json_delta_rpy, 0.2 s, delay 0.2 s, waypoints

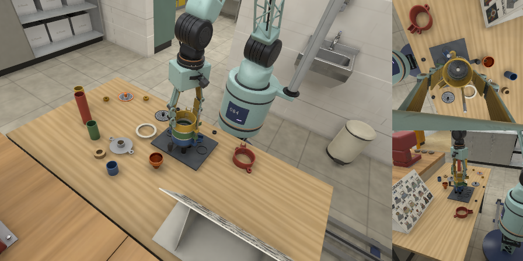R 560 -89 190, 0 0 -100, 92 -39 0, 93. Base. Camera 1130 256 774, -64 -32 -70, -54 83 11

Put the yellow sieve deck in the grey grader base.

{"arm": {"position": {"x": 0.3, "y": -0.1, "z": 0.8}, "rotation": {"roll": 0.6, "pitch": 0.1, "yaw": -0.1}, "grip": 0.60}, "base": {"forward": 0.1, "left": -0.2, "turn_left": 0.0}}
